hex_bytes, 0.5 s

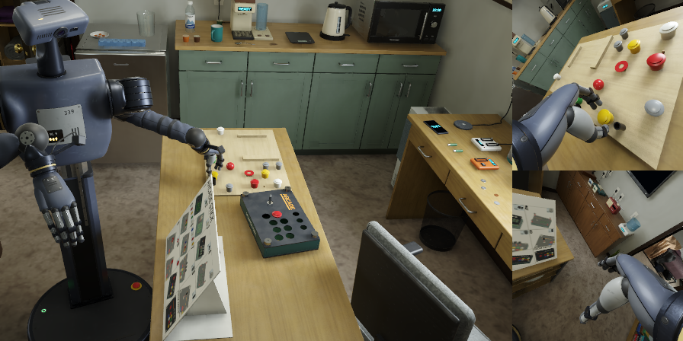R -400 778 884, 0 100 0, 63 0 -77, 96, tips 15 -12 123, 21 106 124, 4 106 125, -13 107 122, -28 104 102. L -97 1079 1606, 0 100 0, -49 0 -87, 41, tips 15 -19 124, 24 -74 125, 7 -74 125, -10 -40 66, -21 -39 60. Base. Camera 1130, 4 55 83, 100 -7 0

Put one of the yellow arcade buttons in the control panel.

800800800800800800000800800800800800800800800800800800800800800800801802899800800800B927FC7B38018008578007FF86E800800800800800800800800800800
